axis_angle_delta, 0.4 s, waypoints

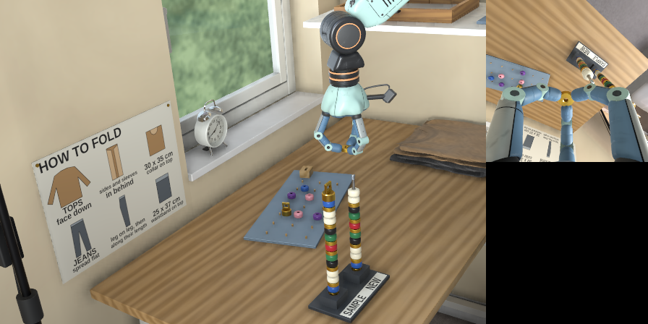R 327 293 289, 1 0 -100, -5 100 0, 18, tips 0 -18 132, 14 8 132, -15 8 132. Base. Camera -259 1373 817, 57 -72 -40, -80 -59 -10

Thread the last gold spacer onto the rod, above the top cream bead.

position: -3.2 3.7 0.6; rotation: 0.07 1.00 -0.02 0.5; gripper: 0.3; thumb: 0.0 0.3 -0.2; index: -0.4 -0.3 -0.2; middle: 0.4 -0.2 -0.2
base: 0.0 0.0 0.0
